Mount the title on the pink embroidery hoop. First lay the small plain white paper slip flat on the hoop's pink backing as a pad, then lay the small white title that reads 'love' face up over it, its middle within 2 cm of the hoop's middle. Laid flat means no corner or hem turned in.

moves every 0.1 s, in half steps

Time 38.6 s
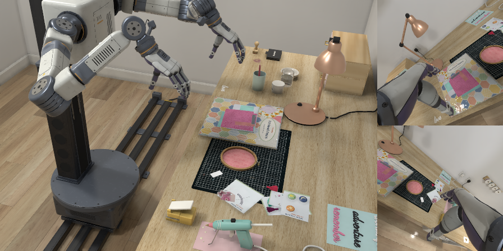C534 R490661540500600500596500472096t515488623i521606624m504606625r487607622l472604602e402659521 L542675628500600500404500527096t515512623i521394624m504394625r487393622l472396602e505658711

hold
Rm500498500
Ri498500500m500481499r500489501l500498501
Ri496500500m500456485r500458494l502476507
Ri495500500m502444462r502436467l506446496
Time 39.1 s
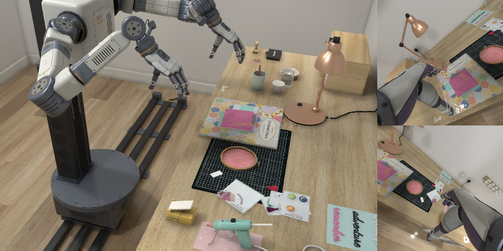C534 R490661540500600500596500472092t515488623i519606624m504585623r487591623l472598605e402659521 L542674628500600500404500527096t515512623i521394624m504394625r487393622l472396602e505658711

Rm502458456r503448447l507438468
Ri498500500m502481468r502475456l504461454
Rl502488462
Rm500498493
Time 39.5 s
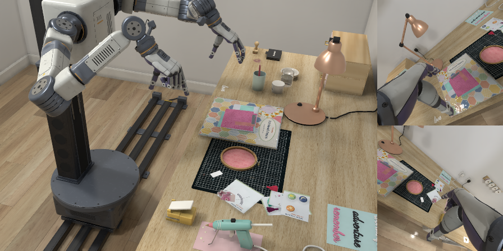C534 R490661540500600500596500472072t515488623i516605624m506544579r490539571l478539565e402659521 L542674628500600500404500527096t515512623i521394624m504394625r487393622l472396602e505658711

Rm500500495r500501495l501500494
Rr500500498l500500498 Lm500502500
Rr500500498 Li498500500m500519499r500511501l500502501
Rr500500498 Li496500500m500544485r500542494l502524507
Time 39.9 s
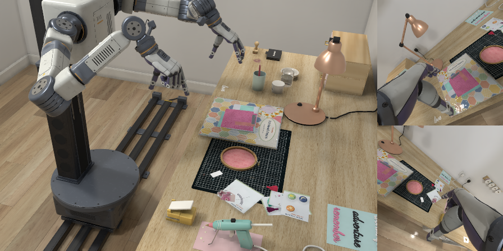C534 R490661540500600500596500472072t515488623i516605624m506544574r490539568l479539560e402659521 L542675628500600500404500527096t515512623i520394624m504405625r488400622l472397603e505658711

Rr500500498 Li495500500m501556462r502564467l506554496
Lm502542456r503552448l507562468
Rr500501499 Li498500500m502519468r502524453l504539454
Ll502513465
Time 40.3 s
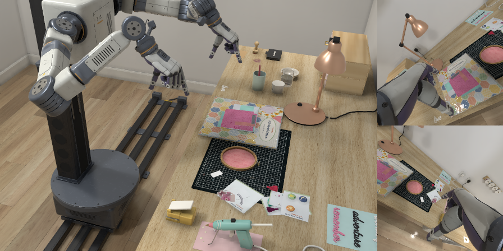C534 R490661540500600500596500472072t515488623i516605624m506544574r490540566l478539560e402659521 L542675628500600500404500527071t515512623i516396624m506456582r490460575l478462577e505658711

Lm501501493r500500493l500500485
Lm500500495r500500498l501500497
Lr500500498l501500498
R501502503503500499500 Ll501500498
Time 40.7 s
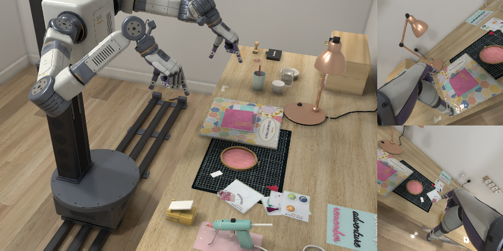C534 R490661540500600500596500472072t515488623i516605624m506544574r490540566l478539560e402659521 L542675628500600500404500527072t515512623i516395624m506456574r490460567l479462562e505658711

R500506507509502501500
R502510513515502502500 Ll500500498
R503512518521504500500
R504514521527504502500
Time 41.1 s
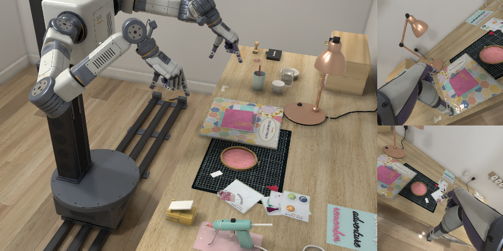C534 R490663543500599511595504471072t515488623i516605624m506544574r490540566l478539560e402660521 L542675628500600500404500527072t515512623i516395624m506456574r490460566l479462560e505658711

R503516527533506503500 Ll500499499
R504518533539508504500e493506500
R504516537544512504500
R503514539552514507500
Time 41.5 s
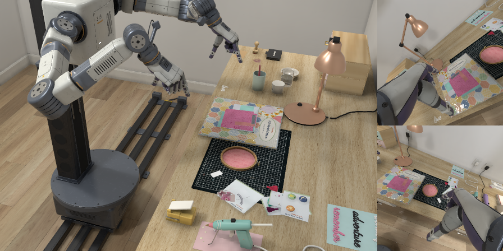C534 R491666549498594534594513468072t515488623i516605624m506544574r490540566l478539560e401661521 L542674628500600500404500527072t515512623i516395624m506456574r490460566l478461560e505658711

R504510541558516508500
R504504541564518509500e486514501
R505498540568522514500e486512501
R505490535575524518500e487514502
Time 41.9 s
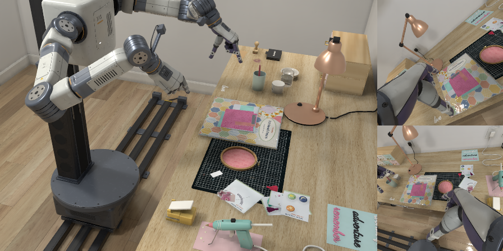C534 R492666559499571570588534466072t515488623i516605624m506544574r490540566l478539560e398664522 L542675628500600500404500527072t515512623i516395624m506456574r490460566l478461560e505658711

R508484530580526521500e485516503
R510476522585530525500
R512468511589532530500
R515462497593532535500
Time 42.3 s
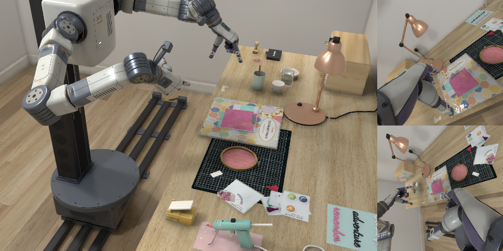C534 R494658565511514598570569482072t515488623i516605624m506544574r490540566l478539560e395668522 L542674628500600500404500527072t515512623i516395624m506456574r490460566l478461560e505658711

R518460480600532539500e479518504
R522460462602534543500e476512502
R525462440608534546500
R525466420611532548500
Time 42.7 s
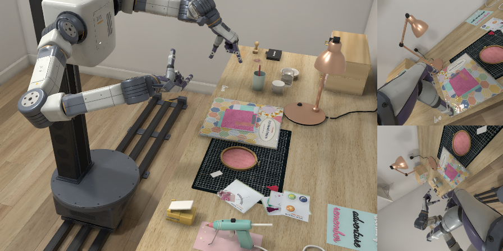C534 R500648556538454580547585526072t515488623i516605624m506544574r490540566l478539560e391671523 L542675628500600500404500528072t515512623i516395624m506456574r490460566l478461560e505658711

R526474402615530550500
R526480390615526545500e476512505
R526482386613524537500e482508503
R530478388607526527500e489508503
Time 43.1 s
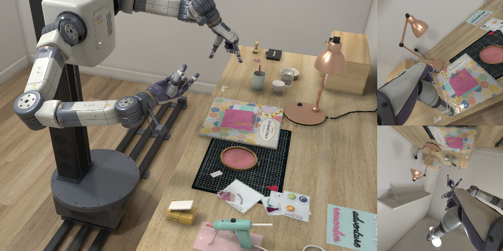C534 R507642531567429521534555577072t515488623i516605624m506544574r490540566l478539560e386674524 L542674628500600500404500527072t515512623i516395624m506456574r490460566l478461560e505658711

R535472398598526515500e502510504
R543468409589528510500e515506502
R551472423582528510500e523500500
R554486439575526513500e528500500
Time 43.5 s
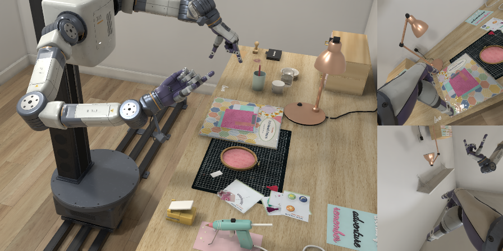C534 R516637512571439466547506588072t515488623i516605624m506544574r490540566l478539560e389674524 L542675628500600500404500527072t515512623i516394624m506456574r490460566l478461560e505658711

R556506458571520520500e532500500
R558526476568514530500e532498500
R556542495564506537500e532496500
R553556516561500542500
